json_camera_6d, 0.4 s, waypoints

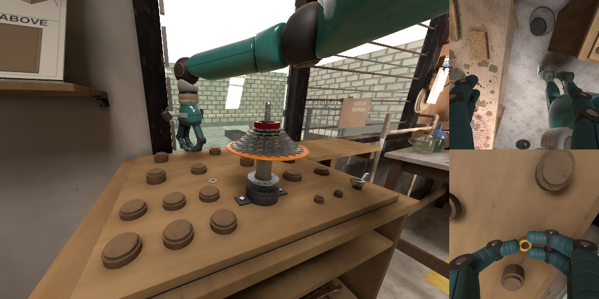R -106 6 502, 0 96 28, -71 -20 67, 8, tips 0 -14 129, 12 11 131, -12 11 131. L -419 -147 -147, 0 96 27, 87 -14 48, 126, tips 0 75 145, 12 -74 147, -12 -74 147. Base. Head -30 16. Camera 179, 0 -96 -27
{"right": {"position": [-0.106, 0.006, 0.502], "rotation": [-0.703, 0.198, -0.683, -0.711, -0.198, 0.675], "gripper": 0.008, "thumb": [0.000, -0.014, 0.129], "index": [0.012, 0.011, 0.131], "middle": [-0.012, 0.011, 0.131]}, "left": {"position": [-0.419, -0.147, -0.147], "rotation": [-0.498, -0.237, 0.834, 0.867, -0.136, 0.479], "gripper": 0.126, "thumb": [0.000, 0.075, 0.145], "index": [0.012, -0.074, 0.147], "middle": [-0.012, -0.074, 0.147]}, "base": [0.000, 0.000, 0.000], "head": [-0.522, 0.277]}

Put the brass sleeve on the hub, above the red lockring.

{"right": {"position": [-0.107, 0.002, 0.501], "rotation": [-0.703, 0.197, -0.683, -0.711, -0.197, 0.675], "gripper": 0.000, "thumb": [0.000, -0.012, 0.128], "index": [0.012, 0.009, 0.130], "middle": [-0.012, 0.009, 0.130]}, "left": {"position": [-0.419, -0.147, -0.147], "rotation": [-0.498, -0.237, 0.834, 0.867, -0.136, 0.479], "gripper": 0.126, "thumb": [0.000, 0.075, 0.145], "index": [0.012, -0.074, 0.147], "middle": [-0.012, -0.074, 0.147]}, "base": [0.000, 0.000, 0.000], "head": [-0.521, 0.277]}
